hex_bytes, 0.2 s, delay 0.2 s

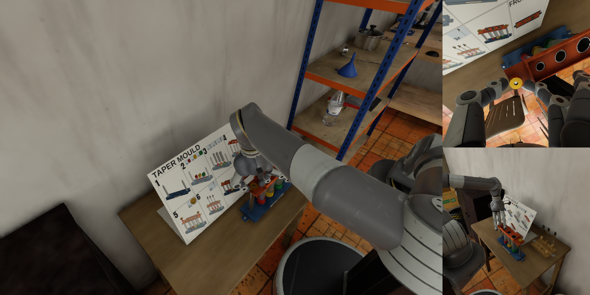R 103 632 476, 13 99 7, 95 -15 29, 32, tips 0 -29 175, 30 114 165, 0 27 178, -30 114 166. Base. Camera 822, -1 69 72, 100 1 0

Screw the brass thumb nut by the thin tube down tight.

80180580A7FE86B2C7C838008008008008067F180080080080080E7FA800800800
